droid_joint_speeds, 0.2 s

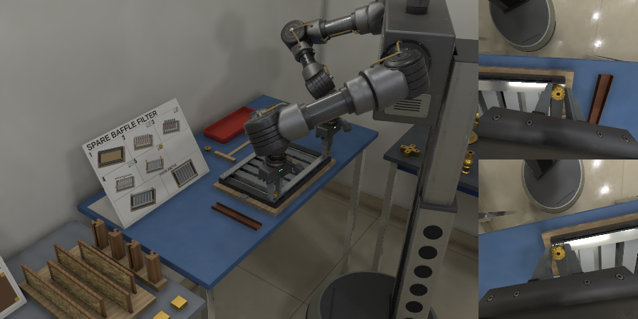R joints 73 11 -128 126 -65 -37 -135, 271 -142 916, 0 0 -100, 39 92 0, 25. L joints 69 25 -104 104 -71 -25 133, 411 170 916, 0 0 -100, 56 83 0, 25. Torso joints 926. Base. Camera 179 1545 1949, 21 -81 -54, -97 -24 -1

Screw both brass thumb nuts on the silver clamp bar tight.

[-0.06, 0.02, 0.09, 0.02, -0.15, -0.04, 2.18, 1.00, 0.16, -0.05, -0.26, 0.02, 0.19, 0.10, -2.01, 1.00, -0.004, 0.000, 0.000, 0.00]
